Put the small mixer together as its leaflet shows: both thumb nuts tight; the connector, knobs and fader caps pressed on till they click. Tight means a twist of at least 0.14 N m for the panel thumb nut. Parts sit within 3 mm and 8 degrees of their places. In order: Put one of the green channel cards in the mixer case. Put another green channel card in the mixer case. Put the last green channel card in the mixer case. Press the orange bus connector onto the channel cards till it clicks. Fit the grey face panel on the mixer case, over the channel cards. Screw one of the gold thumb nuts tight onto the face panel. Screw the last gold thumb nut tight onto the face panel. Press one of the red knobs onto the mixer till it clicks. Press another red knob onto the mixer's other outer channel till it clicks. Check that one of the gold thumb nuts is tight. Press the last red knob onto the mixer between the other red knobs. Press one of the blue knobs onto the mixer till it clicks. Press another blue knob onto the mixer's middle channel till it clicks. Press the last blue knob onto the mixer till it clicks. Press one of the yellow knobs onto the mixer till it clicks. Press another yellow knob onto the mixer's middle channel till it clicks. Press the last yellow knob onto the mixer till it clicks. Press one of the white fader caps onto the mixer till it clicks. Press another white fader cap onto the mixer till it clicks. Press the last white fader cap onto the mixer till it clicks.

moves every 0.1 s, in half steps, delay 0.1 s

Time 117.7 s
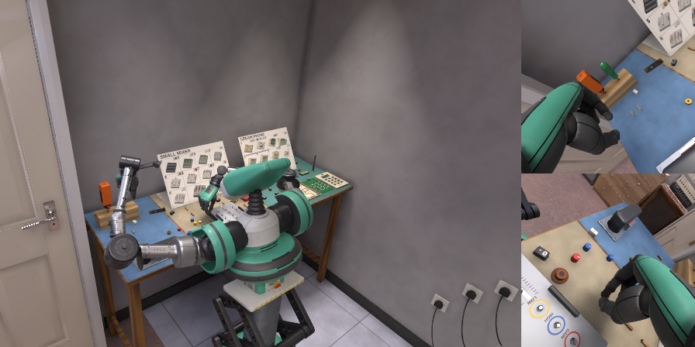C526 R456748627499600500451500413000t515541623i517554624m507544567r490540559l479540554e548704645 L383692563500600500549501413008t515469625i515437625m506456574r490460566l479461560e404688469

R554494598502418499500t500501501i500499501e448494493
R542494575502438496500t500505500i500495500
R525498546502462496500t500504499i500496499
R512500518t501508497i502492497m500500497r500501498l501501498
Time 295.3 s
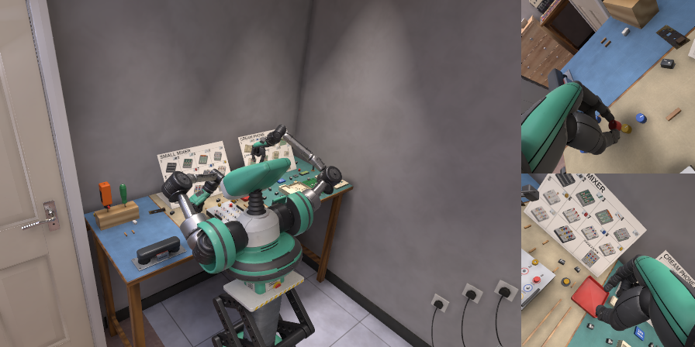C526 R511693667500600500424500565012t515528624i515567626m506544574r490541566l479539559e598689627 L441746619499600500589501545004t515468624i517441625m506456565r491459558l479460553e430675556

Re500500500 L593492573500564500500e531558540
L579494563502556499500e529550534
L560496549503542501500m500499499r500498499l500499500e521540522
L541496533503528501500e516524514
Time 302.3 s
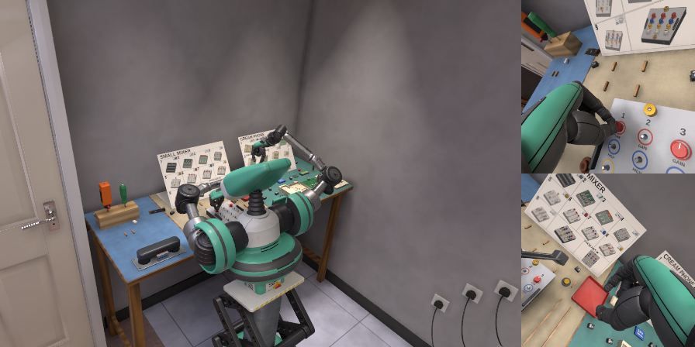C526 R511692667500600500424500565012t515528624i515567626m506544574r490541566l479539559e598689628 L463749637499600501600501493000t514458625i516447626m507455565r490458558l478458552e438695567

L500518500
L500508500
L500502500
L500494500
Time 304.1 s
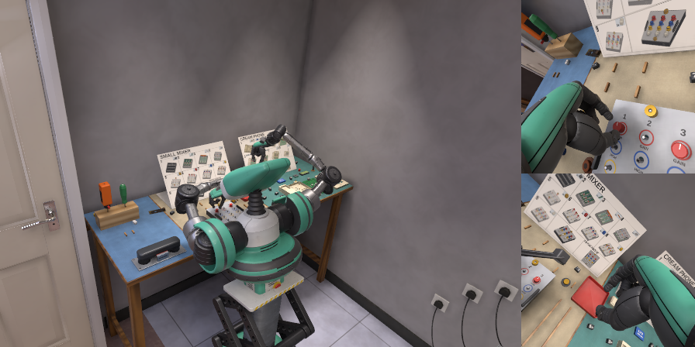C526 R511693667500600500424500565012t515528624i515567626m506544574r490541566l479539559e598689628 L463747637500600500600500493010t515471624i515435625m506456573r490459562l478460556e438695567

Lr500500502
L502504499500498500500i500499500r500500502l500500502
L502512499500492500500r500500502
L502518499500490500500t500499500
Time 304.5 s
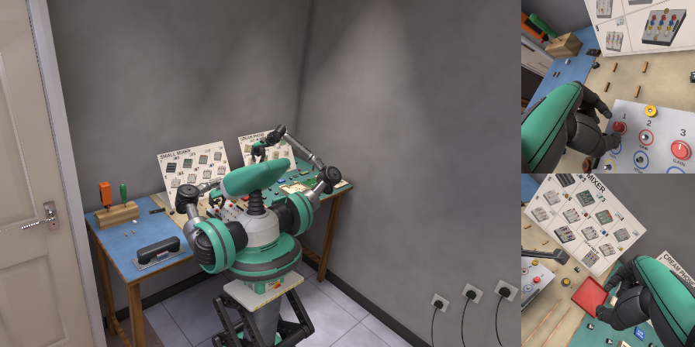C526 R511693667500600500424500565012t515528624i515567626m506544574r490541566l479539559e598689628 L463748637500600500600500494014t515474624i515433625m506456574r490459564l478460559e438695567

L500522500r500501501l501501501
L499518498
hold
hold
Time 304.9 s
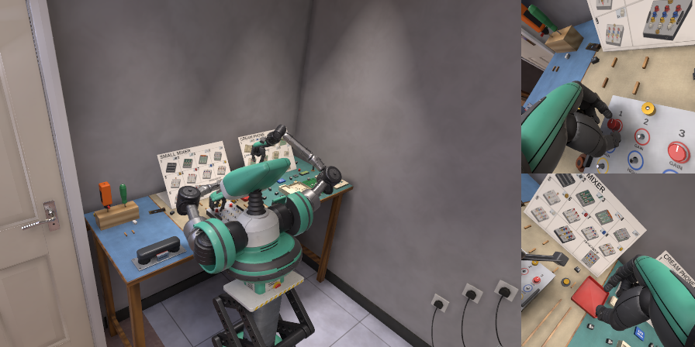C526 R511693667500600500424500565012t515528624i515567626m506544574r490541566l479539559e598689628 L463752637500600500600500498013t515473624i515433625m506456574r490459566l479461560e439697568

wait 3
Lt500495500i500504500
hold
Lt500495500i500504500
Lt500496500i500505500
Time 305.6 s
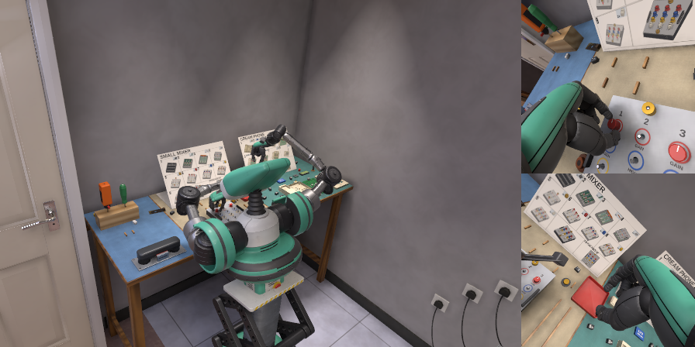C526 R511693667500600500424500565012t515528624i515567626m506544574r490541566l479539559e598689628 L463752637500600500600500498008t515469624i515436626m506456574r490460566l479461560e438697568

Lt500496500
L500500500t500501500
Lt501496498i501504498m500500499l500500499
Lt501494498i501505498m500500497r500500497l500500498
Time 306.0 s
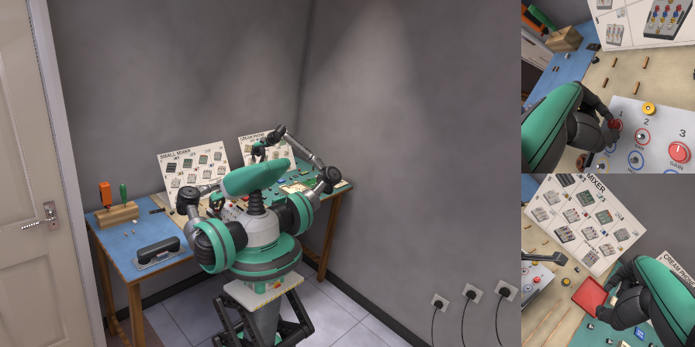C526 R511693667500600500424500565012t515528624i515567626m506544574r490541566l479539559e598689628 L463751637500600500600500498005t515468625i515439626m506456574r490460566l479461560e438697568

L500498500t501493498i501505498l501500497
L500496500m500500497r500500497
L500492500m500500497r500500497l501500497
L500490500m500500497
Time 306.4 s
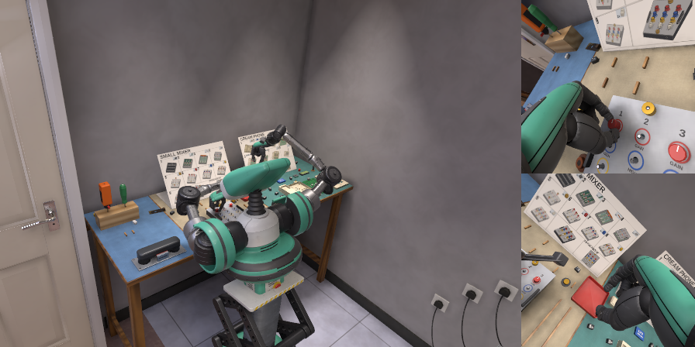C526 R511693667500600500424500565012t515528624i515567626m506544574r490541566l479539559e598689628 L463751637500600500600500498004t515467624i516440625m506456571r490460563l479461557e438697568

Lt500493499i500506499m500500497r500499498l500499498
Lm500500497r500499498
Ll500499499
hold
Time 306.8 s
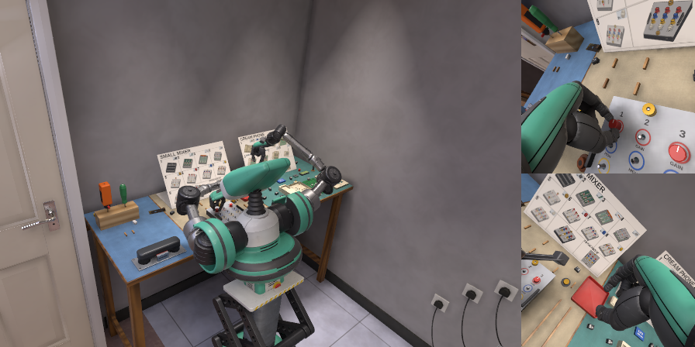C526 R511693667500600500424500565012t515528624i515567626m506544574r490541566l479539559e598689628 L463751637500600500600500498004t515467625i515439626m506456567r490459560l479460554e438697568

hold
Lt500497499i500503499
L500496500t501500500i500499500
Lt500501500
Lt500501500i500498500
Lt500502500i500498500
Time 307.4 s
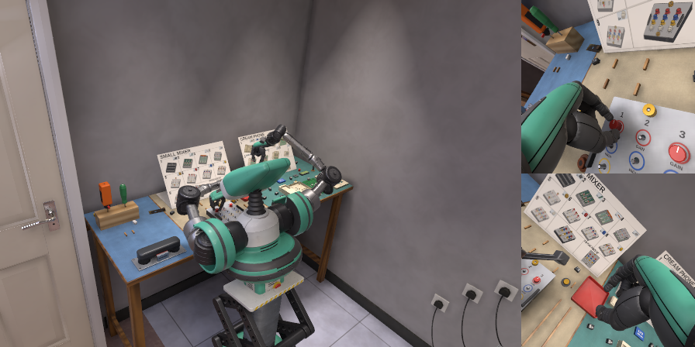C526 R511693667500600500424500565012t515528624i515567626m506544574r490541566l479539559e598689628 L463750637500600500600500498006t515468625i515438626m506456566r490459559l479460554e439697568

Lt500503500i499497500
Lt500506500i499495500m500500502r500500502l500500502
Lt500504500r500501505l500500503
Lm500500502l500500503
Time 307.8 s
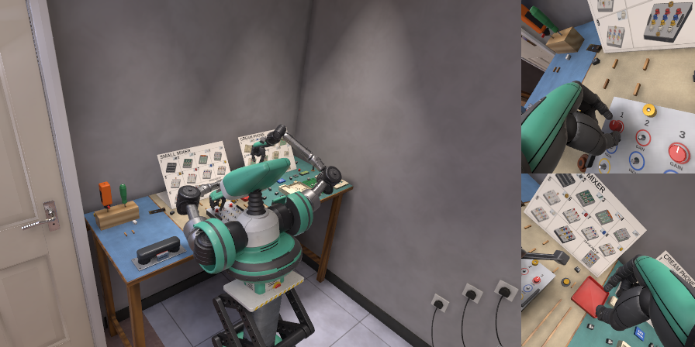C526 R511693667500600500424500565012t515528624i515567626m506544574r490541566l479539559e598689628 L463750637500600500600500498014t515474625i515433626m506456568r490459562l478460556e439697568

Lt500500499m500500502r500500504
Lm500500502r500500502l500500502
Lm500500502
Lm500500502r500500501
Lm500500502l500501501
L502494499m500500502
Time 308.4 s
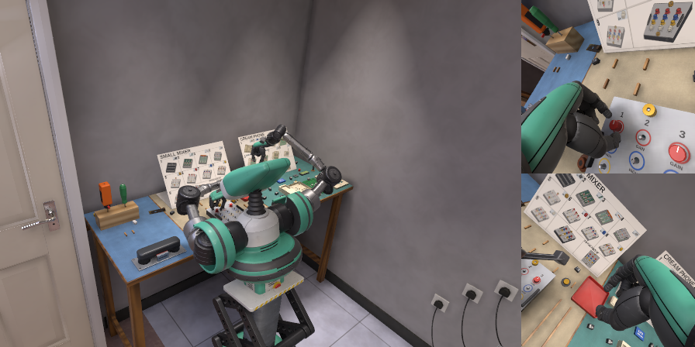C526 R511693667500600500424500565012t515528624i515567626m506544574r490541566l479539559e598689628 L463750637500600500600500498014t515473624i515432626m506456571r490460566l478460559e439697568

L502484499m500500502
L508470495500508500500m500500502l501500500
L523458485500520500500
L548460471500540500500e481470486
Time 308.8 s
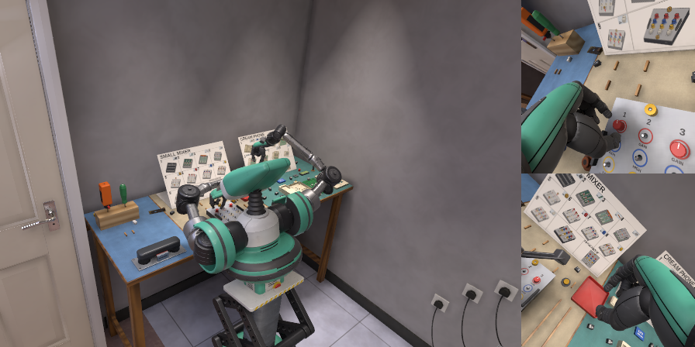C526 R511693667500600500424500565012t515528624i515567626m506544574r490541566l479539559e598689628 L464746637500600500600500494014t515473624i515432626m507456573r490460566l479461559e438695568

L577474457500564500500e477470484
L597488447500580500500e477476484
L603496443500584500500
L594502446500578500500
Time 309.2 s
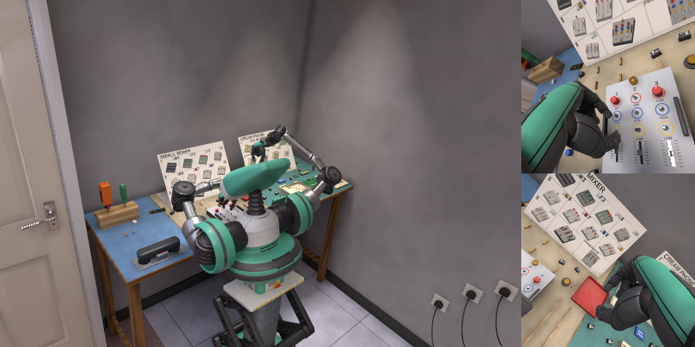C526 R511693667500600500424500565012t515528624i515567626m506544574r490541566l479539559e598689628 L480742628499600501587501451014t515474624i515432626m507456574r490460566l479461559e434690564

L579512456499566498500
L554518470499546498500
L528522484499524498500
L508518495
